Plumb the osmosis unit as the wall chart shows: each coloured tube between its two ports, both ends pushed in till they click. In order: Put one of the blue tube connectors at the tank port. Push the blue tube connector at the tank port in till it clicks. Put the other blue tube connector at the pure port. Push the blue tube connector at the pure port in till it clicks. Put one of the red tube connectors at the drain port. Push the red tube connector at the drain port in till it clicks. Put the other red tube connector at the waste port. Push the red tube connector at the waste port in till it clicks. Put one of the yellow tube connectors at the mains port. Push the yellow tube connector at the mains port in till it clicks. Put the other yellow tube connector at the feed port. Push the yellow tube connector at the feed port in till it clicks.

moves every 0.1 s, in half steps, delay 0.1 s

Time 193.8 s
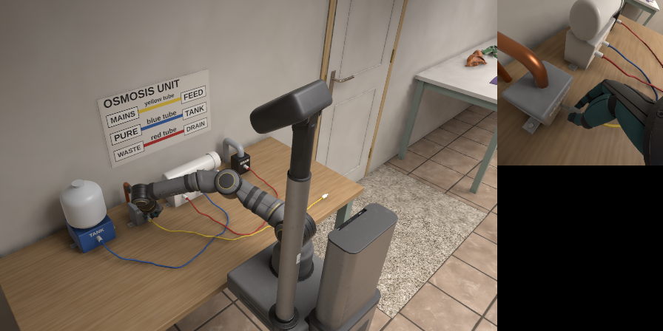C534 R410760534454588510572530563003t514528605i513550605m505538553e491696506

R492496505
hold
R498498502t503513496i503484494
Rt503516494i504482492
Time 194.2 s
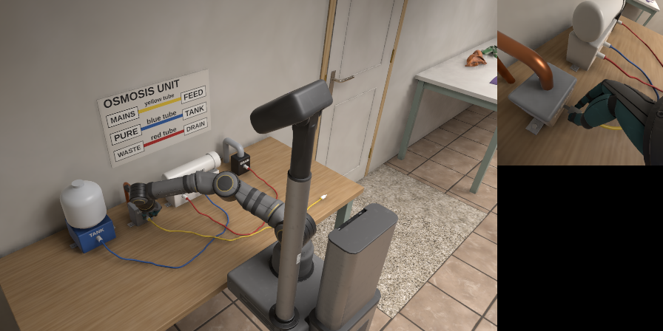C534 R409759535454588510572530563003t514528604i513551606m505538553e490697505

Rt503518493i504479491
Rt503520492i503477489
Rt502522491i500474487
Rt503524490
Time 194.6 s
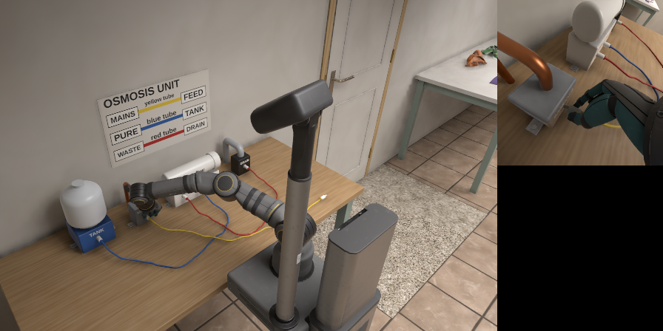C534 R409759535454588510572530563003t514529604i514550605m505538553e490697505

Rt503517494i504481492
Rt503521492i504478490
R498498502t503523490i505476488
R496498502t503524490i505475488
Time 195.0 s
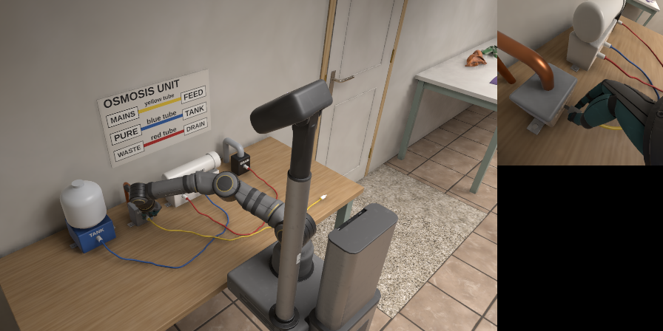C534 R409759535454588510572530563003t514528605i513550605m505538553e490697504

R494498505
R493500507
hold
hold
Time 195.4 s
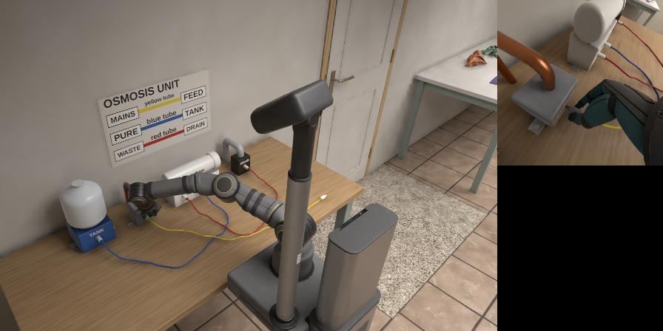C534 R408759535454588510572530563002t514529604i513550605m505538553e489698504

hold
R498498502
hold
Rt505525489i506473486
R498500502t505526488i506471485
R498502502t503520492i504477490
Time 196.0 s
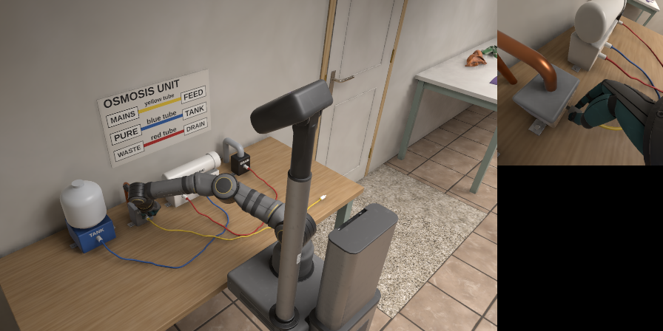C534 R408759536454588510572530563002t514529604i513550605m505538553e489699503

R498504502t501507498i501492498
Rt500499500i500501500
Rt500498500
Rt500498500i500501500
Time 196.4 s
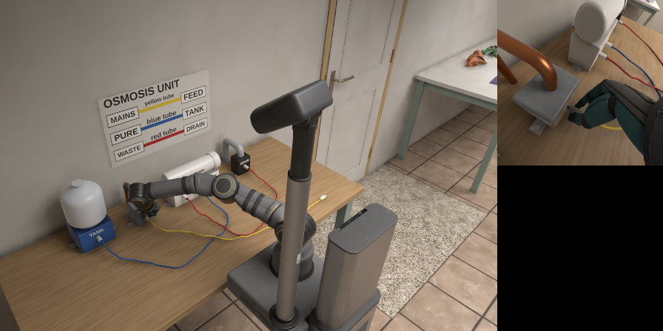C534 R408760536454588510572530563004t513528605i513552606m505538553e489699504

R500500502t500498500i500501500
Rt500495500i500504500m500500501
Rt500496500i500504499m500500502
Rm500499506
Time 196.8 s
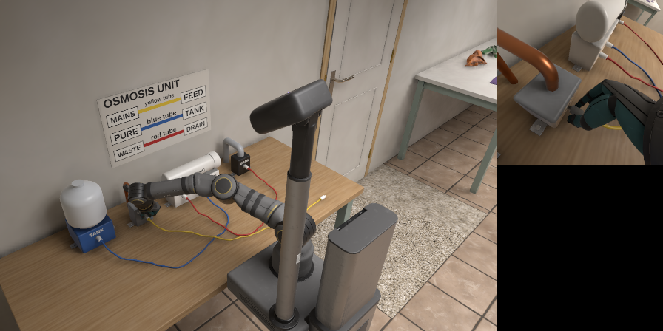C534 R407760536454588510572530563009t513525605i513555606m505538553e488699503

Ri500501500m500499507
R504498498i500499500
R517502486m500501503
R532504475m500500502
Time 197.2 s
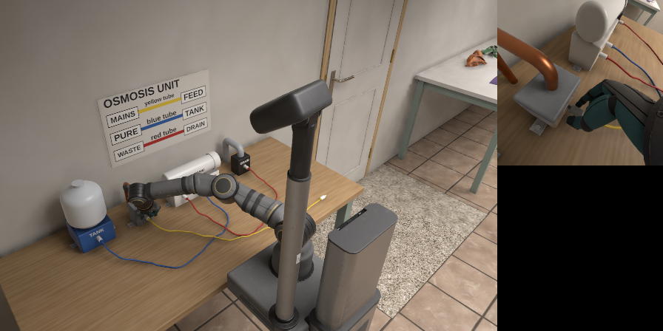C534 R407760536454588510572530563011t513523604i513557605m505537560e488699503

R532502475
hold
Rm500500501
Rm500500501
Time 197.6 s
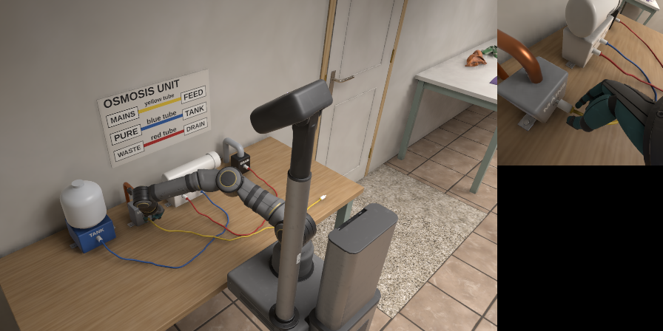C534 R412760532454588511571530563011t513523604i513556605m505537561e492694507

hold
Rt500505500i500495500
hold
hold
Rt499505500i500495500
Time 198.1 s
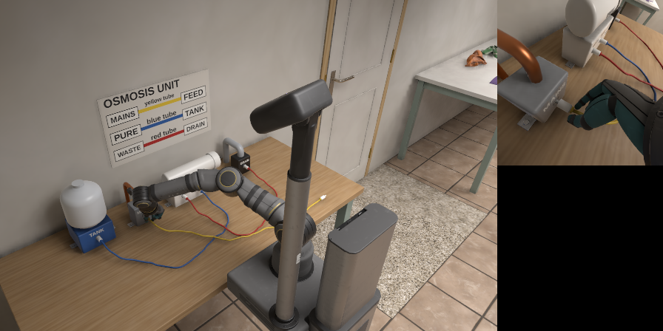C534 R412760532454588510572530563005t513527605i513552605m505537562e492694507

Rt499504500i500495500
Rt500504500i501495500
Rt500505500i501494500
Rt500505500i501494500
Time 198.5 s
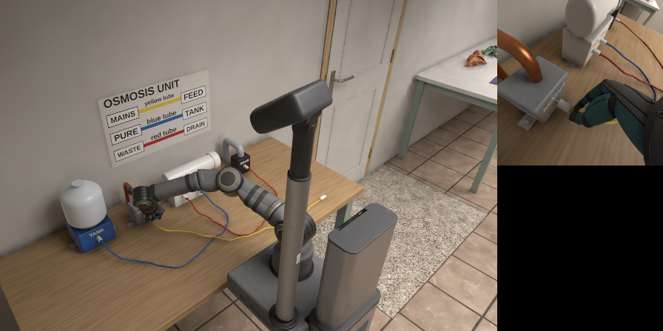C534 R412760532454588510572530563000t513530605i513548606m505537562e492694507

Rt500500499i501493499
Rt500504499i500495499
Rt501513496i502487495m500500499
Rt502519494i503483493m500500497
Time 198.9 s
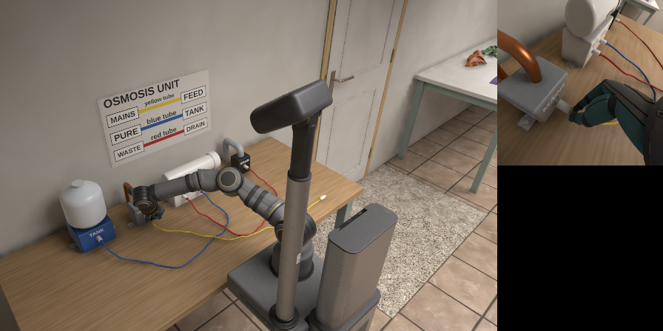C534 R412760532454588510572530563000t512530605i514545606m505537562e492694507

R500498502
R498496504t502519493i504481492m500500497
R497496506t502517493i503482492m500500497
R495496509t502520492i504479491
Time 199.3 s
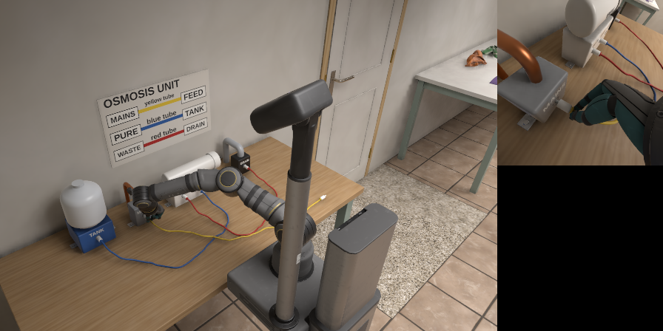C534 R412760532454588510572530563000t512532605i514545606m506537559e492694507

R493498511t503523490i505476489m500500497
R491498513t503525488i505474486
R489500515t504528486i506471484m500500498
R490498517t504531484i507469482m500500498
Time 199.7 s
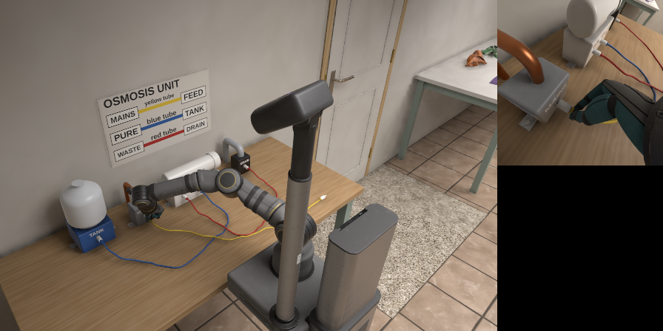C534 R411760532455589510572530563000t512532605i514545606m506537556e492695506

R490500517m500500498
hold
Rm500501499
Rm500501499
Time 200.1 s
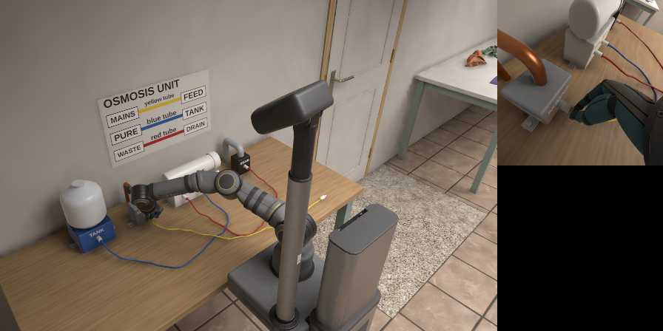C534 R410760533455589510572530563000t512533605i514545606m506538553e491696506

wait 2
R498498504t504527486i506472484
R504498500t502514493i503485493m500499504
Rt501499499i500502499m500498507
Rt500493500i499508500m500500505
R502498500t500492500i499509499m500500505
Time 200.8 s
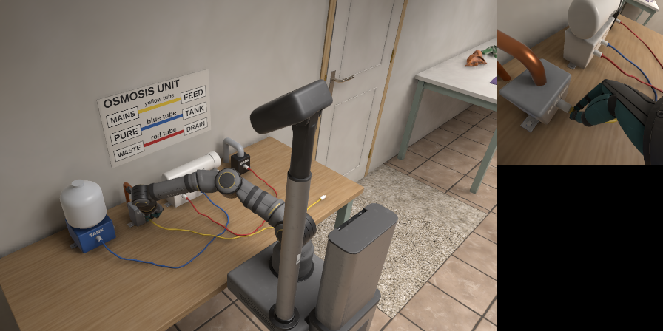C534 R411760533454588510572530563000t513532604i514545606m506537556e491695506

Rt500492500i499508499m500501503
Rt500496500i499503500m500500502
Rt500499500i500501500m500500502
Rt500501500
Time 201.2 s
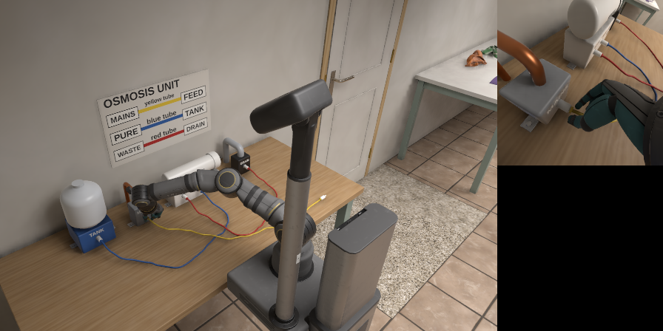C534 R411760533454588510572530563009t512524604i513554605m506537561e491695506

R502496500t500497500i500503500
R510480497t500495500i500505500
R523462492
R550448493
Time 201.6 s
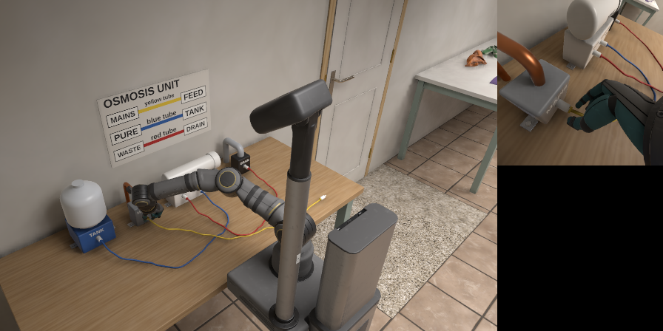C534 R411758533454588510572530563013t512521604i513557605m506537562e492694506

R578448497500502498500
R607456506500512496500
R624466512499524494500
R634476519499532492500
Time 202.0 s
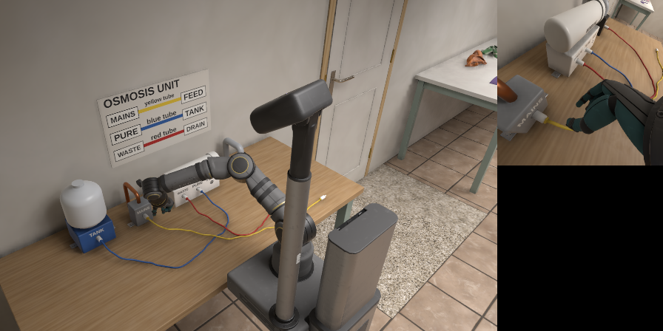C534 R424750532455588512574529561016t512520604i513559605m506537562e501683511

R637482523501536492500e580446516
R637488527501536490500
R637490529501538490500
R638494531499538490500
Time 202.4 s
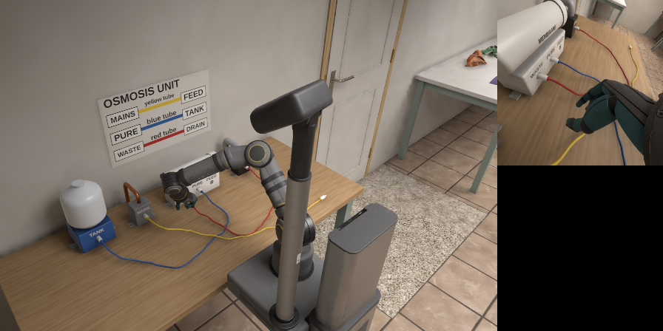C534 R447747536462590521585525545016t512520604i513559605m506537562e515673514

R638494531499538490500
R636496533499536490500
R636498533501536490500
R634500535501536490500e565470482
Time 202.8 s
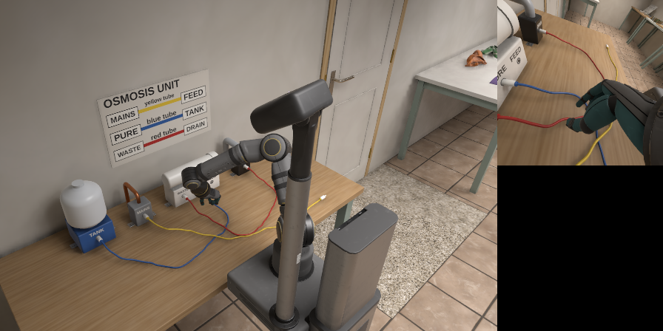C534 R471746542472592529594521526016t512520604i513559605m506537562e528665513

R634500535501538490500e560474480
R634502535499538492500e556478481
R634502535499536492500
R634504537501536492500
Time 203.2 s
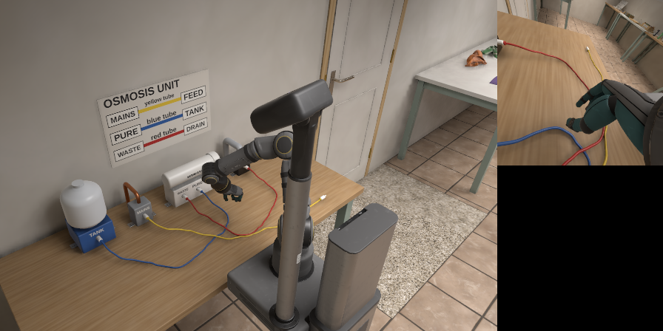C534 R494747548483592534599516505016t512520604i513559605m506537562e539660509

R632504538501536490500
R632506538501536490500
R632506538501536490500
R632506540501536492500
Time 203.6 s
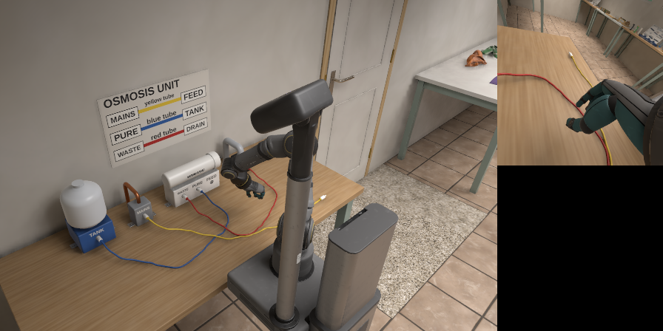C534 R517748555495593537598512485016t512520604i513559605m506537562e546657505

R632508540501536492500e538506502
R630508540501536492500e539512508
R630510540501536490500e540518514
R630512540501536490500
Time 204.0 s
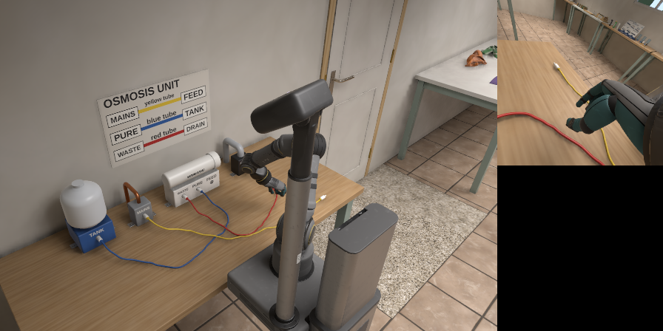C534 R540749562507593537593507464016t512520604i513559605m506537562e552657505

R630514540501534492500
R630514540501534492500
R628516540503534492500
R620518539501534492500
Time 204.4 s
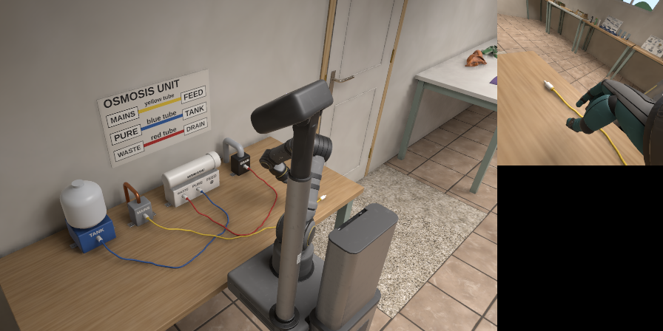C534 R562751568519592535584503446016t512520604i513559605m506537562e558661508

R610522536501530492500
R589526530501526492500
R566526522501520494500
R537520512502512496500
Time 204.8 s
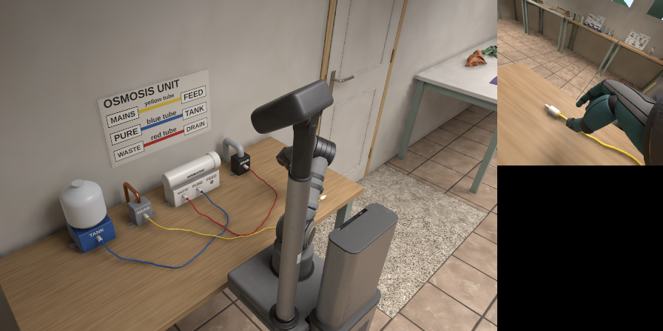C534 R581755574529591531573500432016t512520604i513559605m506537562e563668513

R517510506
R504502502
hold
hold
hold
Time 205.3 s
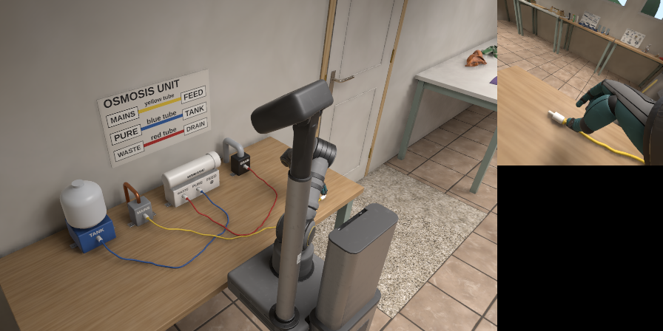C534 R584757575531590530571500429016t512520604i513559605m506537562e565671516

hold
R496500500
hold
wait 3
R507508507500502500500t501501500
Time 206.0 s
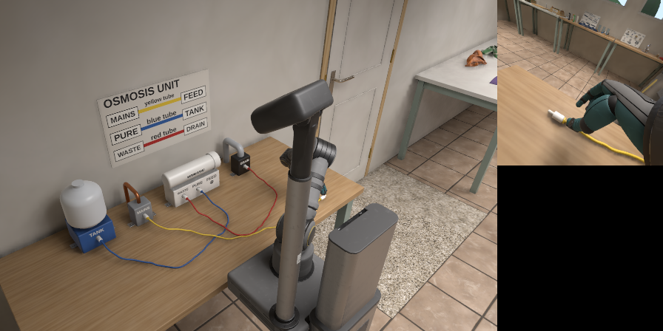C534 R584757575531590530571500429016t512520604i513559605m506537562e565671516

R514518517t501505499i501496499m500500499
R520532522500504500500t500502500i500499500m499500500e514536523
R520540524500504500500t500502500i500499500
R518544518502504500500t500504499i500496499m500500499
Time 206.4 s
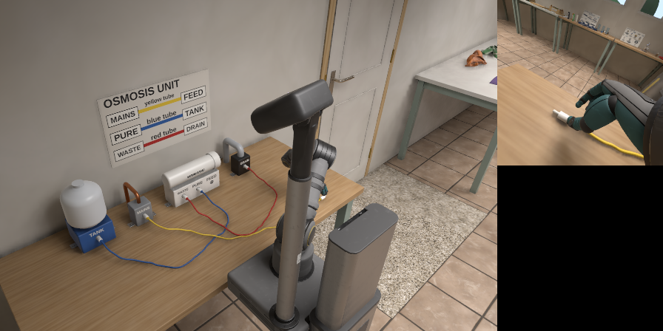C534 R586761578531590530569500428012t513522604i513557605m505537562e565674518

R511542513t500499500i500502500m500500501
R505536508t500503500i500498500m500499500
R500528502500500500500t500498501i500502501m500500501
R500516502t500501500i500499500
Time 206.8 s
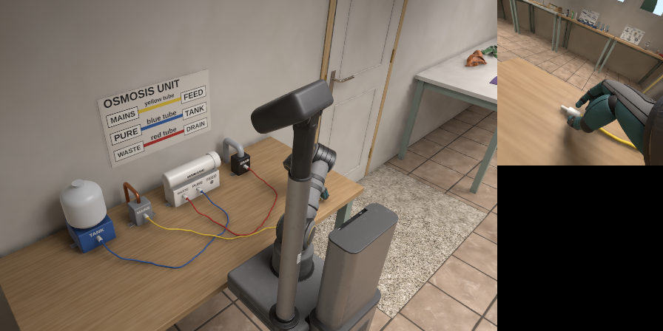C534 R588768580532590530568500427010t513524604i513556605m505536562e567680522

R500508500t500505499i500495499m500500498
Rt500498500i499500500m500500501
Rt499501501i499500501m500500501
Rt499502501i499499501m500500501
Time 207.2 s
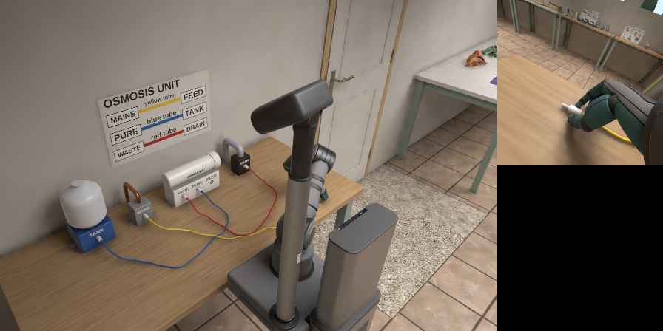C534 R588769580532590530568500427008t513525604i513555605m505536562e567681522

Ri500497501
Rt499504500i500495500
Rt500506500i501494500
Ri501493500
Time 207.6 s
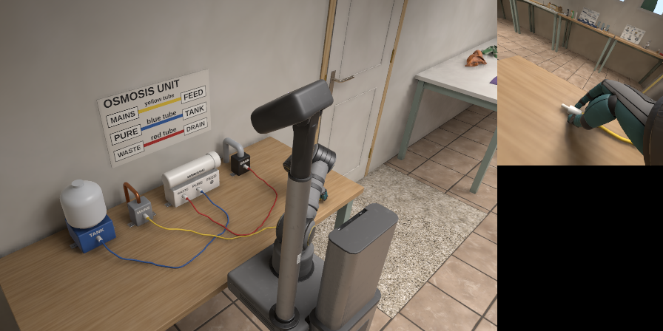C534 R588769580532590530568500427006t513526605i513553606m505536562e567681522

Rt500503499i501497499
Rt500507497i501493497m500500499
Rt500511496i501490496m500500497
hold
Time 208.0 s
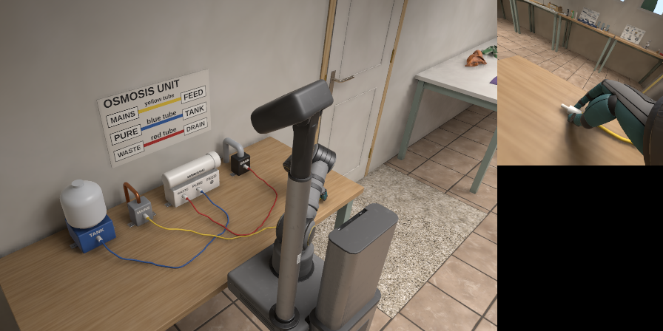C534 R588769580532590530568500427004t514527605i513551605m505537562e567681522

Rm500500497
Rm500500497
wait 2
R490486499t501517494i503485494m500500497
R476468498500496500500t502525489i504477489
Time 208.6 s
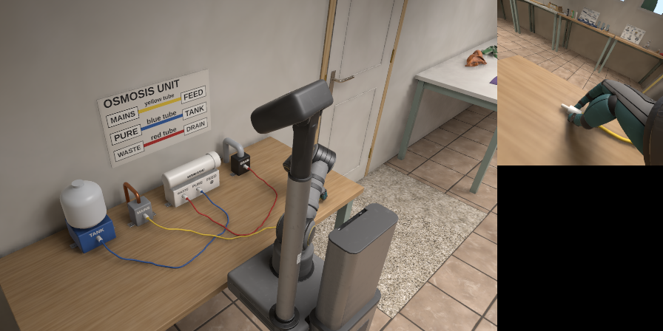C534 R588769580532590530568500427003t514527605i513550605m505537558e567681522

R447454497500484502500t502522491i504479491
R423452493498470504500t501515495i501486495m500500498
R403460493499460506500t502512496i501488495m500500498
R393468492497456506500t502515495i503485495
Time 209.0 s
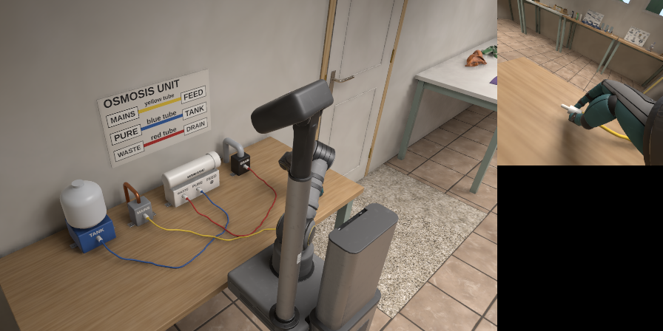C534 R581763579528590532574501432002t513529604i513550605m505537555e565676520

R387474495497454506500t502518493i503482493m500501499
R385480495497452506500t502520492i503480492m500501499e476470482
R385484495499452506500t503523491i504478490
R385486495499452508500t503525489i504476488
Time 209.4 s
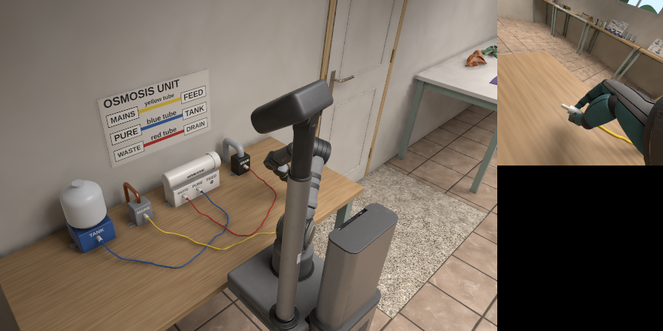C534 R562758578516592537589503455003t513529604i513550605m505538553e559668516

R385488497499454508500t504524489
R383490499497454508500t505524489
R384494501497452506500t506522491i503479490
R384494501497452506500t505514495i501486494
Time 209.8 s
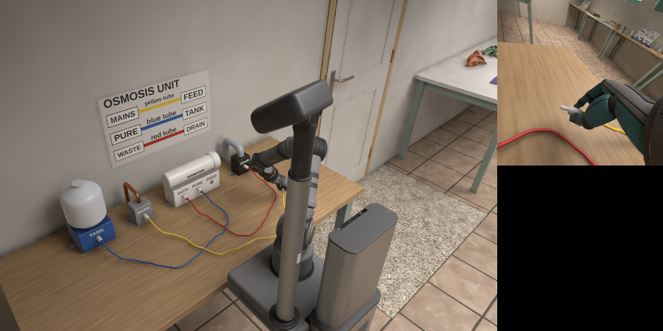C534 R542756578501592539598507481002t511529604i515550605m505538553e555665514

R384496503499452506500t505511496i501489496
R384498503499452508500e481508512
R384500507499452508500t502512496
R384502507499452508500
